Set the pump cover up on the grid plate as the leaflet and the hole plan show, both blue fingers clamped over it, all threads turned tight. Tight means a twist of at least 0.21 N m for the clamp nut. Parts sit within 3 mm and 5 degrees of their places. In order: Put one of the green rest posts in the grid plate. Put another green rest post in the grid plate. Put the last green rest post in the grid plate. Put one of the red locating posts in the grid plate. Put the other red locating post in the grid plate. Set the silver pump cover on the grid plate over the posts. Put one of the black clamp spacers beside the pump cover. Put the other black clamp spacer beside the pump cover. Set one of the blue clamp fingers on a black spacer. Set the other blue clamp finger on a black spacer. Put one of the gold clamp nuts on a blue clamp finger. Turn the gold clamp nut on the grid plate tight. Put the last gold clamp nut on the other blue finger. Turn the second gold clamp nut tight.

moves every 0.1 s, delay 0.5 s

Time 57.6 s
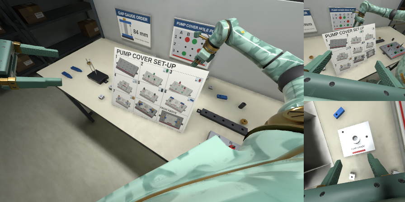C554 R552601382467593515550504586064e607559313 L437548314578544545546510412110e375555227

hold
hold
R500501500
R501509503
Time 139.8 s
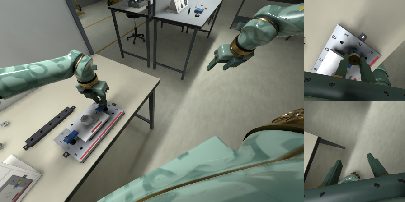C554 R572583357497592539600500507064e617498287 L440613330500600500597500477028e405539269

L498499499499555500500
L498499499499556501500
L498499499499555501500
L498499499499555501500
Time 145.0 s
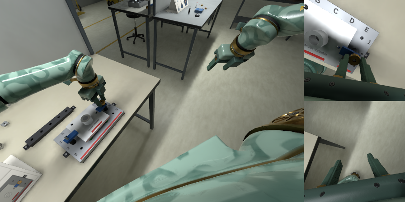C554 R572582357497592539600500507064e617498287 L439613330500600501534500594028e404545269

L499499498499556501500
L499499498499556501500
L499499498499555501500
L499499498499555501500
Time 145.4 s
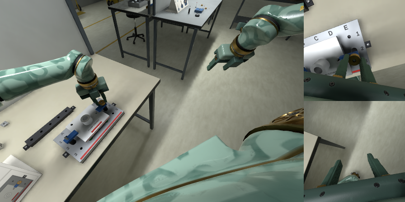C554 R572582357497592539600500507064e617498287 L440614330501600500588499548028e404541269

L499499499499556501500
L498499499499556501500
L498499499499555501500
L498498499499555501500
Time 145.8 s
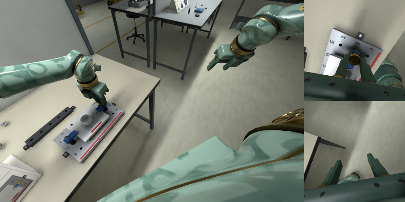C554 R572582357497592539600500507064e617498287 L440614330501600500594499467028e405538269

L498498499499556501500
L498498499499556501500
L498498499499556501500
L498498500499556501500
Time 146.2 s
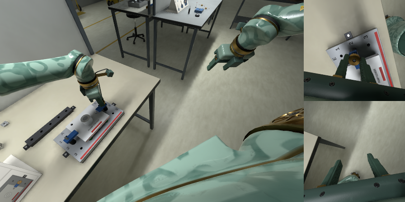C554 R572582357497592539600500507064e617498287 L440614330501600500530500405028e406536270

L498498500499555501500
L498498500499551501500
L498498500500532501500
L498498500500512501500
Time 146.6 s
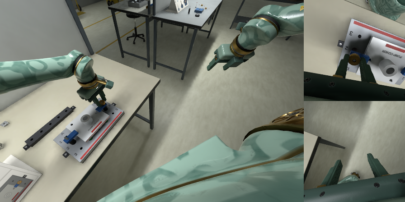C554 R572582357497592539600500507064e617498287 L440614330501600500450500413028e406534270

hold
hold
L498498500500477501511
L498498500501454501500
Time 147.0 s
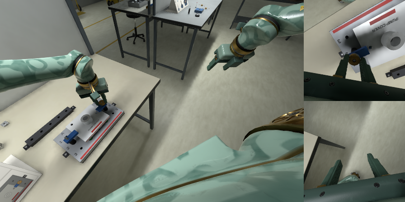C554 R572582357497592539600500507064e617498287 L440614330501600500404501472028e407532271

L498498500501444501500
L500499499501444500500e498508500
L501500500501445500500
L500500500501444500500
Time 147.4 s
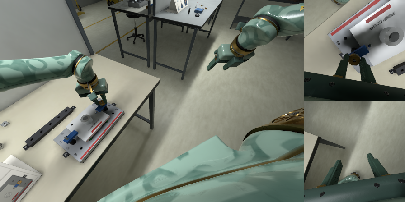C554 R572582357497592539600500507064e617498287 L440614330501600500403501476028e407532271

L500500499501445500500
L500499499501445499500
L500500500501444499500
L500500500501445500500
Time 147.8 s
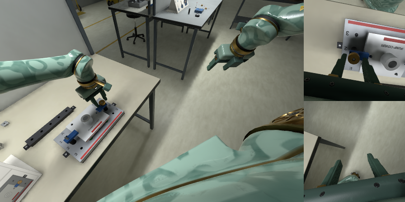C554 R572582357497592539600500507064e617498287 L439613330500600500454500411039e406534270

L500500499501445500500
L500499499501444500500
L500499499501445500500
L501500500501445500500
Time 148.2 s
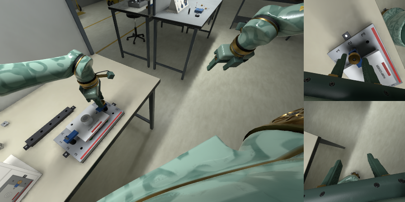C554 R572582357497592539600500507064e617498287 L439613330500600500534500406039e406536270

L501500500501445500500
L500500500501444500500
L500500499501445500500
L500500499501445499500
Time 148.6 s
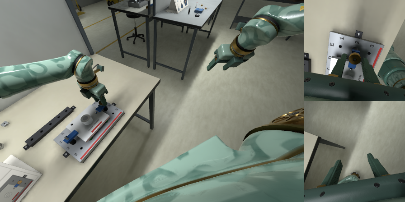C554 R572582357497592539600500507064e617498287 L439614330500600500592500462039e405538270

L500499499501444499500
L500500499500444500500
L501500500500445500500
L501500500501445500500
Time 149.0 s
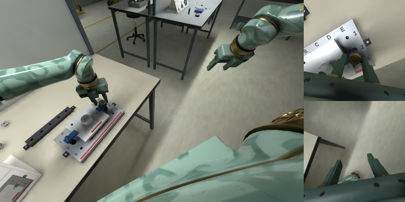C554 R572582357497592539600500507064e617498287 L439614330500600500591500542039e405541269

L500500499501445500500
L500499499500444500500
L501500499500445500500
L501500500501449500461
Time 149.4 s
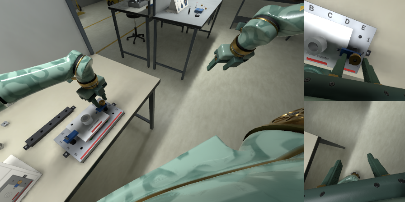C554 R572582357497592539600500507064e617498287 L439614330500600500530500595039e404544269

L500500500501468500500
L500500498500492500500
L500500498499521500500
L500500498499544500500
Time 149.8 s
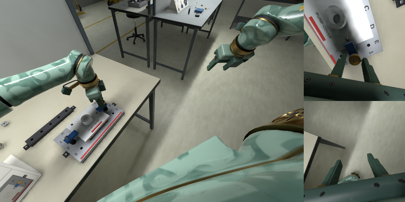C554 R572582357497592539600500507064e617498287 L440613330500600500450500587039e404548268

L500500498499555500500
L500500499499556500500
L500500499499556500500
L500500499499557501500
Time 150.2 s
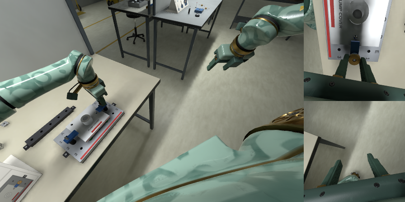C554 R572582357497592539600500507064e617498287 L439614330500600500425500566028e404550268

L499500499499556501500
L499500499499555501500
L499500499499555501500
L499499499499555501500
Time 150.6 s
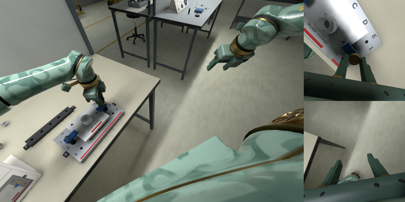C554 R572582357497592539600500507064e617498287 L440614330500600501493499600028e404547268

L499499499499556501500
L499499499499556501500
L499499499499556501500
L499499499499555501500
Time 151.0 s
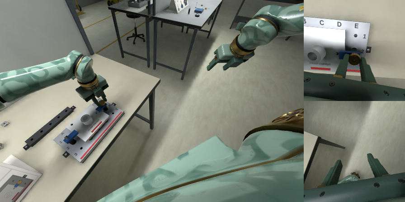C554 R572582357497592539600500507064e617498287 L440614330500600501569499572028e404543269

L499499499499555501500
L499499499499556501500
L499499499500555500500
L499499499499555500500
